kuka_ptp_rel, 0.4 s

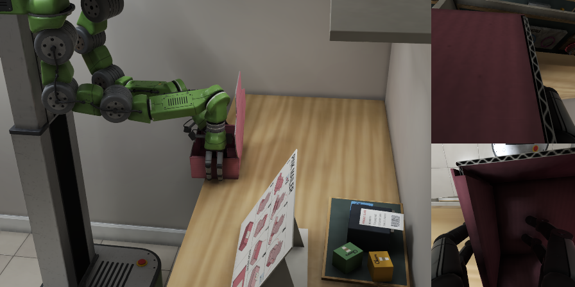R joints -14 -5 68 33 37 -119 -37, 525 -100 880, 0 -5 -100, -2 100 -5, 74, tips 18 -43 147, 18 47 146, -18 42 146, -18 -43 147. L joints -21 -34 49 85 -1 -71 -39, 524 106 892, 70 6 -71, -10 99 -1, 23, tips 18 18 144, 18 -21 144, -18 -14 144, -18 17 144. Torso joints 761. Base. Camera 863 -1796 1931, -17 86 -48, 98 18 -3

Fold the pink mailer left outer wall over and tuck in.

R: PTP_REL {A1 0.02, A2 -0.16, A3 0.09, A4 0.10, A5 0.01, A6 -0.01, A7 -0.01}
R: GRIP(58.1)
R: SET_index({index_x 0.0, index_y -3.3, index_z 0.0})
R: SET_middle({middle_x 0.0, middle_y 0.9, middle_z -0.1})
L: PTP_REL {A1 -0.01, A2 -0.31, A3 0.50, A4 0.48, A5 0.36, A6 -0.74, A7 -0.02}
L: GRIP(0.0)
L: SET_thumb({thumb_x 0.0, thumb_y -3.9, thumb_z -1.4})
L: SET_index({index_x 0.0, index_y 2.7, index_z -3.0})
L: SET_middle({middle_x 0.0, middle_y 4.4, middle_z -3.3})
L: SET_ring({ring_x 0.0, ring_y -3.6, ring_z -3.3})
